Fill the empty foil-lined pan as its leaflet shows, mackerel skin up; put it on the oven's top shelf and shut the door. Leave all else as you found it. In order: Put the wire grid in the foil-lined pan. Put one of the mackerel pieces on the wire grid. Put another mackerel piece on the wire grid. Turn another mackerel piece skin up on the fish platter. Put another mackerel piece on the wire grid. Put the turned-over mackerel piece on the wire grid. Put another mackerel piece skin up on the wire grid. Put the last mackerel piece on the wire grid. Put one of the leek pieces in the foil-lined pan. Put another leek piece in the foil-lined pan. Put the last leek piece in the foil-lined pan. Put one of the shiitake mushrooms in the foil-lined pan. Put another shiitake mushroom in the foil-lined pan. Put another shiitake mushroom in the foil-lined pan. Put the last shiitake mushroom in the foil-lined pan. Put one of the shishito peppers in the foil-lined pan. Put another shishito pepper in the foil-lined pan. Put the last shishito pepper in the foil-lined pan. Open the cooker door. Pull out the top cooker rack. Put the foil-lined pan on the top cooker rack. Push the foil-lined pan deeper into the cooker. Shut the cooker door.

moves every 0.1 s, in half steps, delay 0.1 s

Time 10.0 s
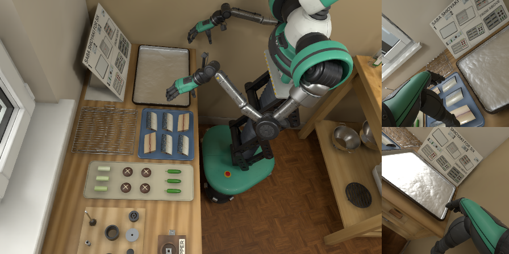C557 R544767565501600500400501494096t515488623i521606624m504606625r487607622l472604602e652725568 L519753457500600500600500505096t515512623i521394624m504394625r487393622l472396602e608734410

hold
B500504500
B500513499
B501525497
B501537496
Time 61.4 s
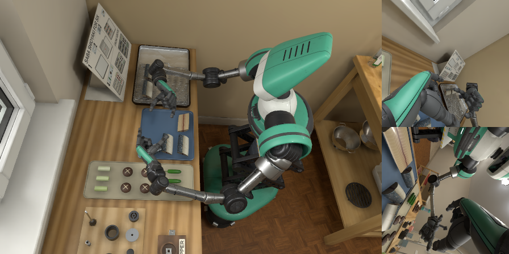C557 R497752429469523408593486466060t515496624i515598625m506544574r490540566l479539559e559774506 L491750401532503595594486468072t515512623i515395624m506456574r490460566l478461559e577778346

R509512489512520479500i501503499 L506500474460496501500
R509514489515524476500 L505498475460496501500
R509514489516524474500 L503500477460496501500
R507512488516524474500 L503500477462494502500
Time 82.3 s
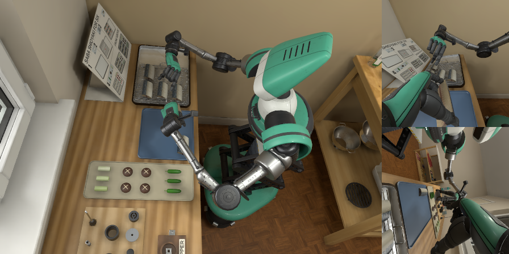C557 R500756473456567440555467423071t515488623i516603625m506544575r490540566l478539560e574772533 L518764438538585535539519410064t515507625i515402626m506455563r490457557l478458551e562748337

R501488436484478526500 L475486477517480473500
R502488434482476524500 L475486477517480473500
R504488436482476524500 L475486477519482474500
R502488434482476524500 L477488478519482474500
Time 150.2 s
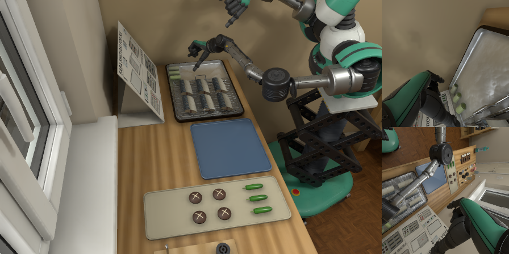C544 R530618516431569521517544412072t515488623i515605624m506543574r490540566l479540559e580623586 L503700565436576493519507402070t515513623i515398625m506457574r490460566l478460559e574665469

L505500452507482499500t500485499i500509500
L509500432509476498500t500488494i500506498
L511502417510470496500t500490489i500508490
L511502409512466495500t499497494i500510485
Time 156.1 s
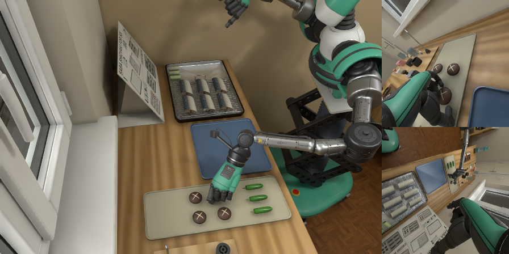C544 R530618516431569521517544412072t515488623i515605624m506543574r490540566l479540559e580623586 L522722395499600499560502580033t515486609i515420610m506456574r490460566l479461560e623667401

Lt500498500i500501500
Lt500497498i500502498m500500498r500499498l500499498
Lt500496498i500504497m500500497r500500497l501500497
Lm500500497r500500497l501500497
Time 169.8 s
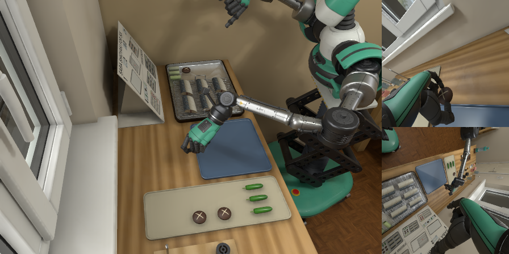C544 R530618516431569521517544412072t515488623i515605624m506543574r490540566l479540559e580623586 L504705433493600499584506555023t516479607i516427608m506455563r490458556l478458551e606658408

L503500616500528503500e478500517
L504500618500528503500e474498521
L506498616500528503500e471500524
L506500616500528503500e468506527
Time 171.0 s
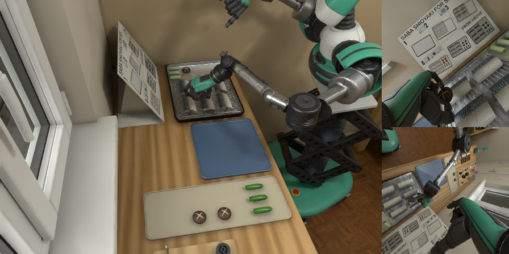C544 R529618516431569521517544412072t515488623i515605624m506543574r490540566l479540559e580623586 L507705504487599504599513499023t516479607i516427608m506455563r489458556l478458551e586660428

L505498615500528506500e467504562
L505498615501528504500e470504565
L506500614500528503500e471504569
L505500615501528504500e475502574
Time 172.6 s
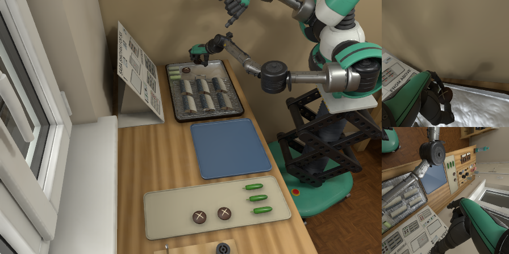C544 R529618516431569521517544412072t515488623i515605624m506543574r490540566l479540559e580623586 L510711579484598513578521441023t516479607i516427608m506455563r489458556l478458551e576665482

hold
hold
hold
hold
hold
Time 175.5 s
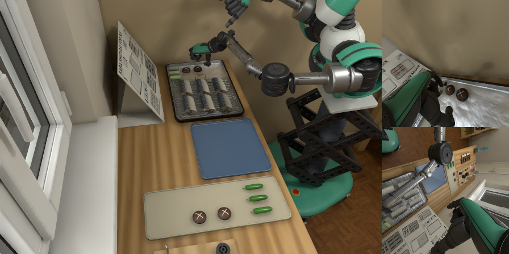C544 R530618516431569521517544412072t515488623i515605624m506543574r490540566l479540559e580623586 L511704568483598511583520447034t515487610i515420610m506457574r490460566l478460558e574662473

L511500384500474494500l501500501e509500406
L511502384499474496500e514500411
L510502386499474496500e520500415
L510502386500474494500l500501501e525498418
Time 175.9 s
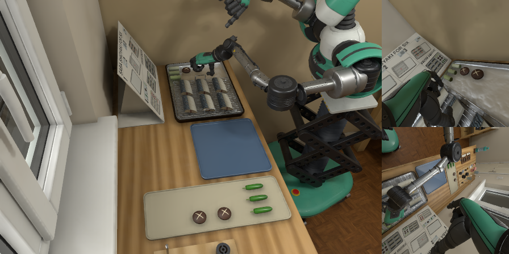C544 R529618516431569521517544412072t515488623i515605624m506543574r490540566l479540559e580623586 L513704545483598509591519464034t516487610i515420611m506457574r490459566l479460559e576661454

L510502386500474494500e528498421
L511502384499474496500e532498422
L511502384499474496500e536498427
L510500386500474494500e542494430
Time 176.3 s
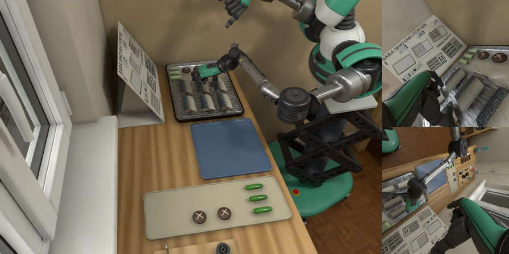C544 R529618516431569521517544412072t515488623i515605624m506543574r490540566l479540559e580623586 L515704522484599507597517481034t516487610i515420611m506457574r490459566l478461560e581661437

L510502386500474494500e544494433
L511502384499474496500e547496436
L510502386499476496500e549496441
L510500386500474494500e552494444
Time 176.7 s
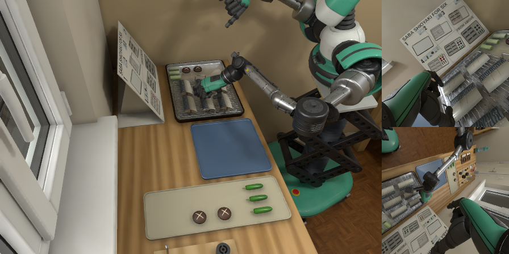C544 R530618516431569521517544412072t515488623i515605624m506543574r490540566l479540559e580623586 L517704498486599504599514499034t516487610i515420611m506457574r490459566l478461560e590660423

L510500386500474494500e553492449
L511502387499474496500
L508500387499474496500
L510502386499474496500
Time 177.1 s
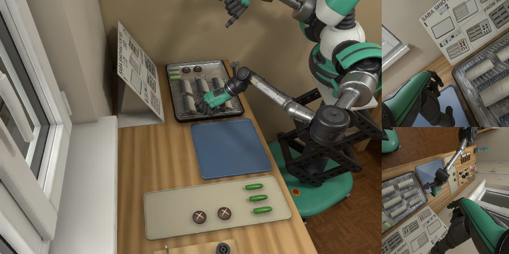C544 R530618516431569521517544412072t515488623i515605624m506543574r490540566l479540559e580623586 L518704475488599502598511517034t516487610i515420611m506457574r490459566l478461560e602659412

L510500386500476497500
L511498387500476497500
L511500387499474496500
L511502387500474494500e545488478
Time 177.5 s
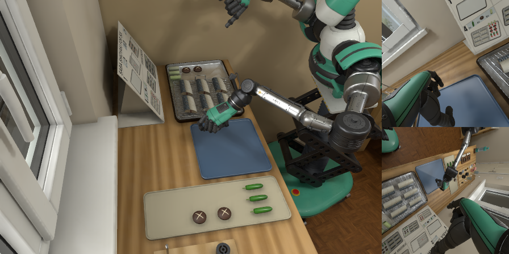C544 R530618516431569521517544412072t515488623i515605624m506543574r490540566l479540559e580623586 L520705452490600501594509534034t516487610i515420611m506457574r490459566l478461560e613659404

L508500387500474497500e540486482
L508498387500474497500
L511500387500474497500
L511500387500474497500
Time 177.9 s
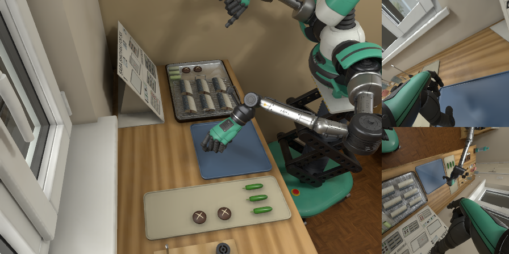C544 R529618516431569521517544412072t515488623i515605624m506543574r490540566l479540559e580623586 L522705432493600500587507548034t516487610i515420611m506457574r490459566l478461560e622657400

L510500386500474497500
L510500386499474496500
L511500387499474496500
L511500387500476497500
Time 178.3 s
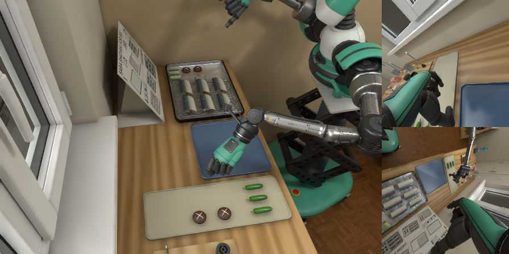C544 R530618516431569521517544412072t515488623i515605624m506543574r490540566l479540559e580623586 L524705406496600499576504565034t516487610i515420611m506457574r490459566l478461560e628656398

L509500389500476497500
L509500397500476497500
L508500411500478497500
L506498435499484499500
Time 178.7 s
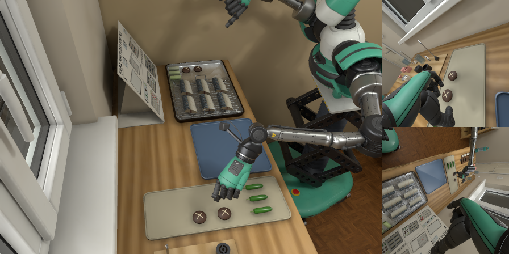C544 R530618516431569521517544412072t515488623i515605624m506543574r490540566l479540559e580623586 L526706386498600499565502576034t516487610i515420611m506457574r490459566l478461560e629656398

L505498458499490499500
L502498479
hold
hold
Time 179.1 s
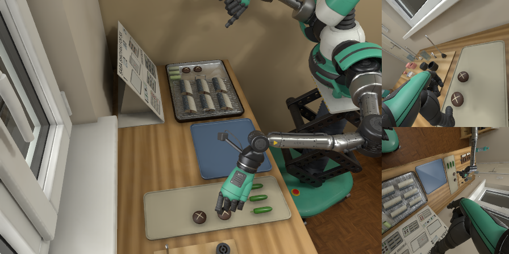C544 R530618516431569521517544412072t515488623i515605624m506543574r490540566l479540559e580623586 L527705376499600499559501581034t516487610i515420611m506457574r490459566l478461560e628656398

hold
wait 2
L496526501499502501500
L493550504
L493566504e491504502
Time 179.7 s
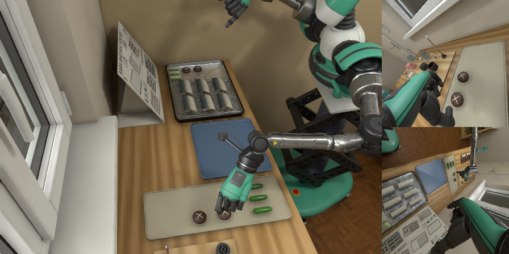C544 R530618516431569521517544412072t515488623i515605624m506543574r490540566l479540559e580623586 L526707376499600499559502581034t516487610i515420611m506457574r490459566l478461560e628657398

L496562501500502500500
L497550500
L500538500
L501518501
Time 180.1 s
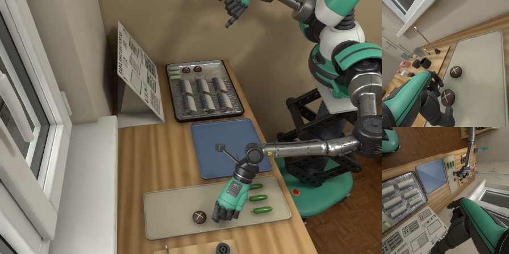C544 R529618516431569521517544412072t515488623i515605624m506543574r490540566l479540559e580623586 L525718376499600498560502580034t516487610i515420611m506457574r490459566l478461560e626658399

hold
hold
Lt501498497i501502497
Lt501492497i501508497
Lt501490498i501508499
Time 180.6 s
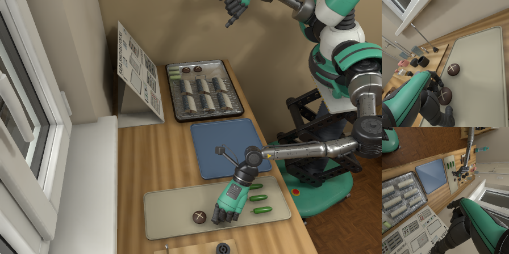C544 R530618516431569521517544412072t515488623i515605624m506543574r490540566l479540559e580623586 L525722377499600498560502580033t516487609i515420610m506457574r490459566l478461560e626659399

Lt500497499i500502499m500500499r500500499l500500499
L500500500t500497499i501503498m500500497r500500497l501500497
hold
L500494500t500497499m500500497r500500497l501499497
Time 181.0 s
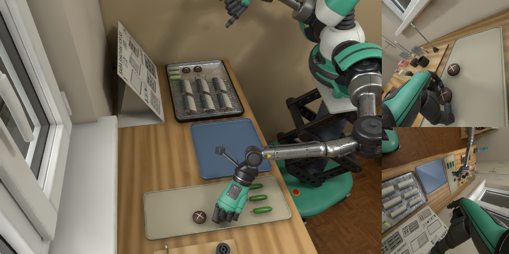C544 R530618516431569521517544412072t515488623i515605624m506543574r490540566l479540559e580623586 L525722377499600498560502580024t516480607i516426608m506457574r490460566l478461559e626659399

L500468500t500497499m500500497r500500497
L498440504m500500497r500500497l500499498
L497422527499504501500m500500497l500499498
L493420555499510501500t501496500i500504500m500499498r500499498
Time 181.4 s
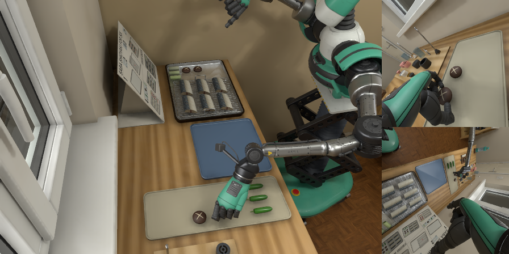C544 R529618516431569521517544412072t515488623i515605624m506543574r490540566l479540559e580623586 L525716377499600498560502580023t516480606i517426607m506457569r490460561l479460555e626658399

L488444584500518503500
L484474604500522503500
L483496615500522503500
L482500617500522503500
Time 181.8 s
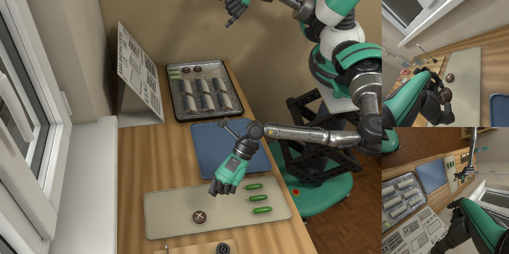C544 R530618516431569521517544412072t515488623i515605624m506543574r490540566l479540559e580623586 L523705392496600498568504573023t517479607i516426608m506456567r490459560l479459554e627656399

L482500617500522503500
L483498615500522503500
L483498615500522503500e465498513
L483500615500524503500
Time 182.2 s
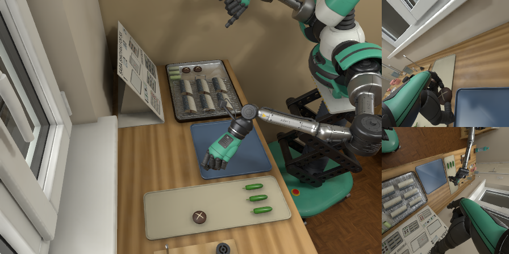C544 R530618516431569521517544412072t515488623i515605624m506543574r490540566l479540559e580623586 L519705415494600498578506562023t517479607i516426608m506456567r490459560l479459554e622657400

L483498615500524503500
L483500615500522503500
L483498615500522503500
L483498615498522504500
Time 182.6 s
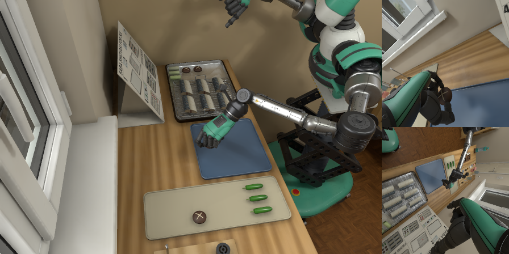C544 R530618516431569521517544412072t515488623i515605624m506543574r490540566l479540559e580623586 L516705439492600498587508548023t517479607i516426608m506456567r490459560l479459554e614658404

L483498615498522504500e447502534
L483500615500522503500e446500539
L483498615501522504500e446500541
L485502614500522503500
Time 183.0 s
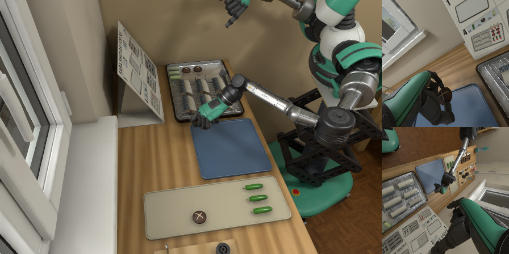C544 R530618516431569521517544412072t515488623i515605624m506543574r490540566l479540559e580623586 L512704462489599499593511534023t517479607i516426608m506456567r490459560l479459554e603659411

L483498615498524504500
L483496615498524504500
L485498614500522506500e451502559
L485498614501522504500e453500562
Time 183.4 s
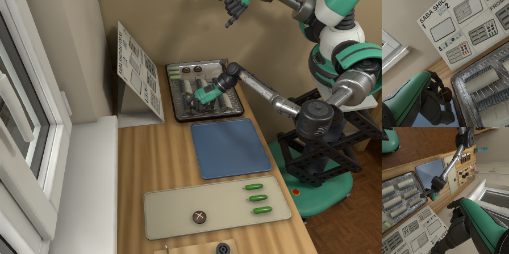C544 R529618516431569521517544412072t515488623i515605624m506543574r490540566l479540559e580623586 L509705486487599500597513518023t517479607i516426608m506456567r490459560l479459554e592660421

L483498615501522504500e456500567
L483500615498522504500
L485500614498522504500
L485500614500522506500
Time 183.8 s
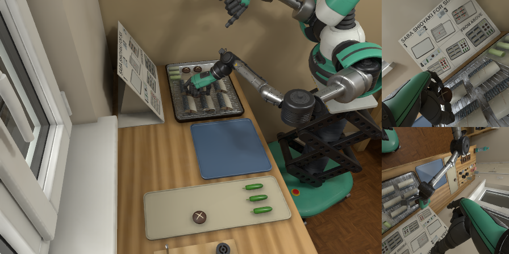C544 R530618516431569522517544412072t515488623i515605624m506543574r490540566l479540559e580623586 L506704506485599502599515505023t517479607i516426608m506456567r490459560l479459554e582660435

L485498614501522504500e469500579
L485498614500522506500e473496584
L483498612500522506500e479496587
L482498614500522506500
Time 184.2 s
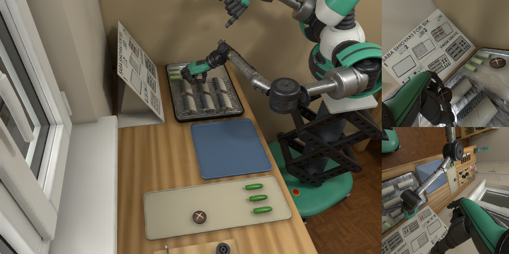C544 R529618516431569522517544412072t515488623i515605624m506543574r490540566l479540559e580623586 L502705532482598504598518488023t517479607i516426608m506456567r490459560l479459554e576661452

L483498612501522504500
L485504608501522504500
L488524582500516503500
L493542552500510503500
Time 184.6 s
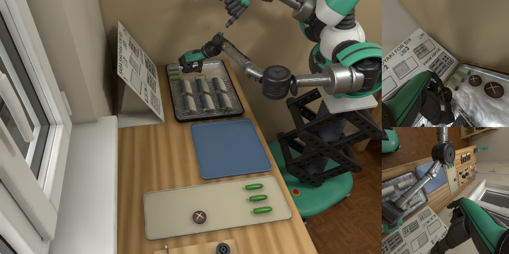C544 R530618516431569521517544412072t515488623i515605624m506543574r490540566l479540559e580623586 L499705556481598506594520472023t517479607i516426608m506456567r490459560l479459554e574662471

L496536522
hold
hold
Lt500496499i501505499
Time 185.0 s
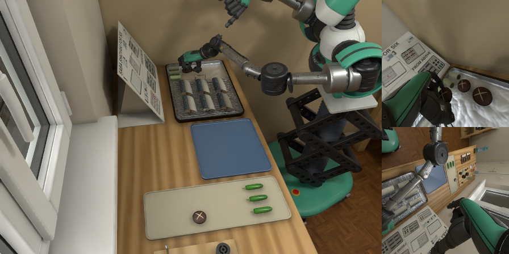C544 R529618516431569521517544412072t515488623i515605624m506543574r490540566l479540559e580623586 L498711563480598507592521468023t517479607i516426608m506456567r490459560l479459554e575665478

hold
hold
hold
L499500499
hold
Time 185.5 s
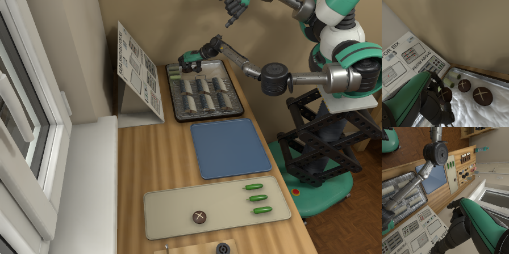C544 R529618516431569521517544412072t515488623i515605624m506543574r490540566l479540559e580623586 L498711563480598507592521468023t517479607i517427608m506456567r490459560l479459554e575665478

hold
hold
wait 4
L503518500499502501500e500500500
L503534500
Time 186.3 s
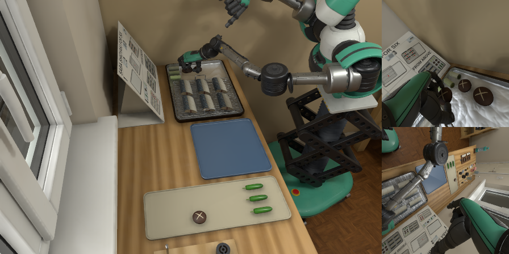C544 R529618516431569521517544412072t515488623i515605624m506543574r490540566l479540559e580623586 L498711562480598507592521468023t517479607i517427608m506456567r490459560l479459554e575665478

L503538500499502499500
L503532500
L501528501
L500524500t499497499i500504498
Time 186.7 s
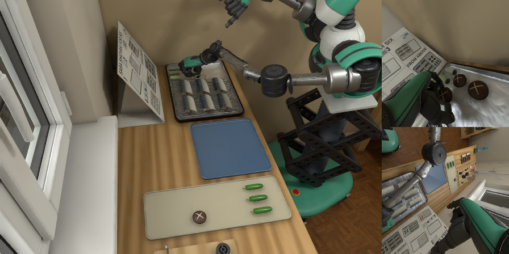C544 R529618516431569521517544412072t515488623i515605624m506543574r490540566l479540559e580623586 L498718563481598507592520467023t517479607i517427608m506456567r490459560l479459554e575667479

L500514500t500499500i500501500
L501506499t500501500i500499500
Lt500501500i500498500
Lt500502500i500498500
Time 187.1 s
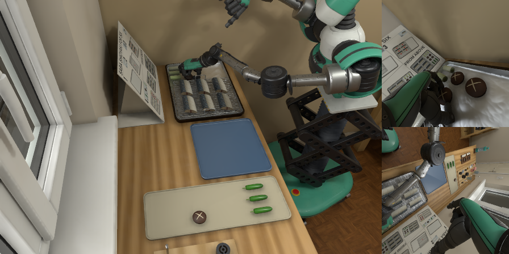C544 R529618516431569521517544412072t515488623i515605624m506543574r490540566l479540559e580623586 L498721563481598506592521467024t517480607i516426608m506456567r490459560l479459554e576669479

Lt500503500i500497500
Lt499504501i499496500m500500502r500500502l500500502
Lm500501504r500500503l500502503
Lm500501505r500499503
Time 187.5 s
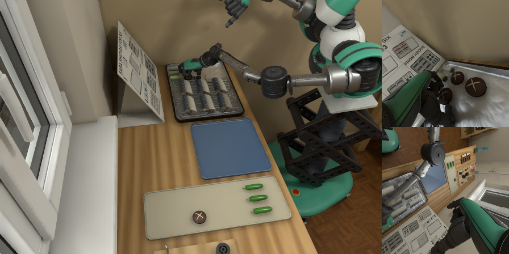C544 R529618516431569521517544412072t515488623i515605624m506543574r490540566l479540559e580623586 L498721563481598506592521467029t516483607i516423608m506456567r490459560l479459554e576669479

Lm500500504r500500502l501501503
L500496500t500501500m500500503r500500502
L500472500t500502500
L500442497t499503502i499499502r500500502l500500501
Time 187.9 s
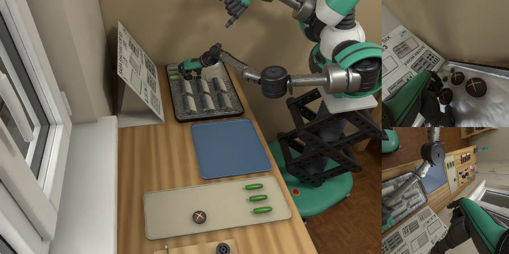C544 R529618516431569521517544412072t515488623i515605624m506543574r490540566l479540559e580623586 L498721563481598506592520467031t516485608i516421608m506457573r490459564l479461558e576669479

L501418480500496500500t499502502r500501501l500500501
L502416458500492500500r500501501e491458454
L503442427501486499500e492468432
L503472402502482496500e498484418
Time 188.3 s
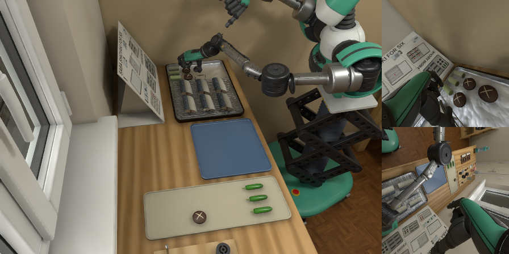C544 R530618516431569521517544412072t515488623i515605624m506543574r490540566l479540559e580623586 L498705557480598506593521470034t515487610i515420610m506457574r490460566l479461559e574663474

L504494388500478494500e506498411
L504498386500478494500e511498414
L505502387502478496500e517500417
L505502387502478496500e519498420
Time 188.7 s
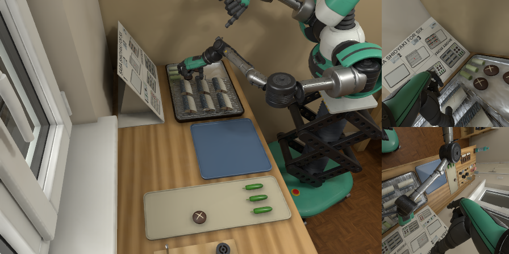C544 R529618516431569521517544412072t515488623i515605624m506543574r490540566l479540559e580623586 L499704535482598504597519485034t515487610i515420610m506457574r490460566l479461559e575661456

L505504387500478494500
L505504387500478494500
L505500387500478494500
L505502387499478496500e533494435
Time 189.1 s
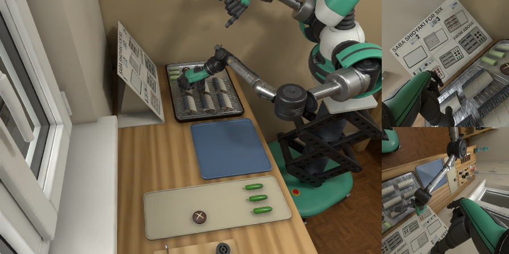C544 R529618516431569521517544412072t515488623i515605624m506543574r490540566l479540559e580623586 L500704512484599503599516500034t515487610i515420610m506457574r490460566l479461559e580661441

L505500387500478497500e535492438
L505500387500480497500e538494441
L505502387500480494500e539498445
L504502388500478494500e538496449
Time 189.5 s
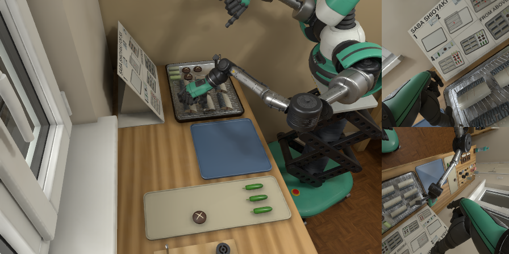C544 R530618516431569521517544412072t515488623i515605624m506543574r490540566l479540559e580623586 L501704489485599501598514515034t515487610i515420610m506457574r490460566l479461559e587660427

L505500390502478496500e539496454
L505500390500478497500e539496457
L504498388500478497500e540494461
L505500387499478496500
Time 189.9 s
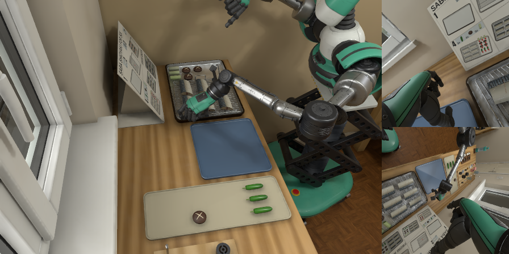C544 R529618516431569521517544412072t515488623i515605624m506543574r490540566l479540559e580623586 L502704466488599499595512530034t515487610i515420610m506457574r490460566l479461559e595659418

L505498387502480496500
L507502388502480496500
L504500388500478497500
L504500388500478497500
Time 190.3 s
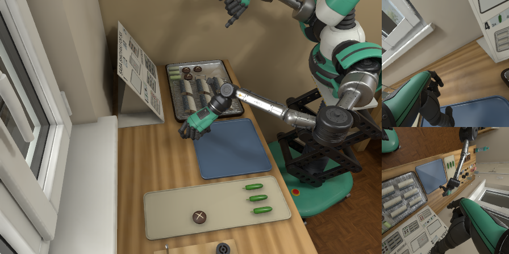C544 R530618516431569521517544412072t515488623i515605624m506543574r490540566l479540559e580623586 L503705443491600499590509543034t515487610i515420610m506457574r490460566l479461559e603659411

L507500388500478497500e526492481
L507500388500478497500e523490484
L505498387500478497500e515492489
L504500388502478496500
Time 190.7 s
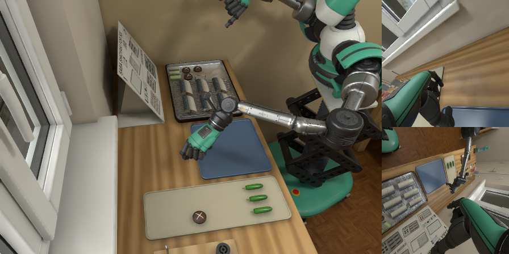C544 R530618516431569521517544412072t515488623i515605624m506543574r490540566l479540559e580623586 L504705421494600498582506557034t515487610i515420610m506457574r490460566l479461559e608658407

L504498388500480497500
L505500390500480497500
L507500388500478497500
L507500388500478497500
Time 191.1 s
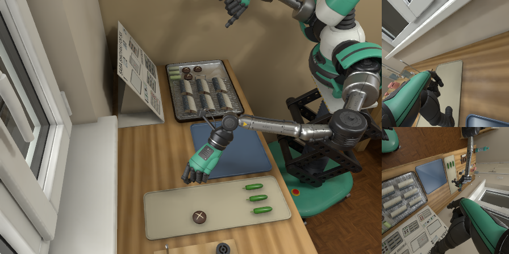C544 R530618516431569521517544412072t515488623i515605624m506543574r490540566l479540559e580623586 L505705398497600498573504568034t515487610i515420610m506457574r490460566l479461559e610658406

L506500397500480497500
L504502410500482497500
L503500432499486499500e483494511
L502500458497492500500
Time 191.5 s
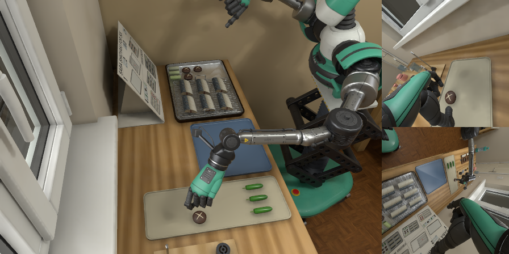C544 R530618516431569521517544412072t515488623i515605624m506543574r490540566l479540559e580623586 L506705378499600499563501578034t515487610i515420610m506457574r490460566l479461559e608658407

L501498480497496500500
L500498494
hold
hold
hold
